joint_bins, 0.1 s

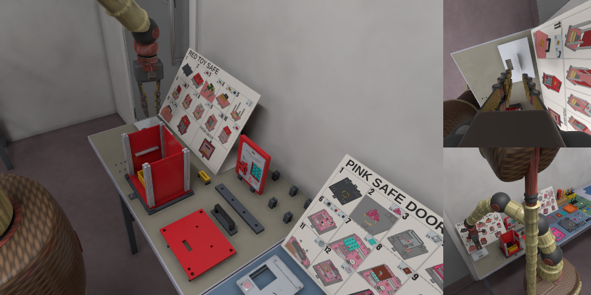R joints -30 23 35 76 0 46 -47, 572 317 913, -2 -1 -100, 98 -22 -1, 26. Torso joints 233. Base. Camera 207 -564 1514, 48 60 -63, 81 -58 7

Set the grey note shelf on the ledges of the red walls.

127 133 129 125 128 125 119 50 128 128 128 128
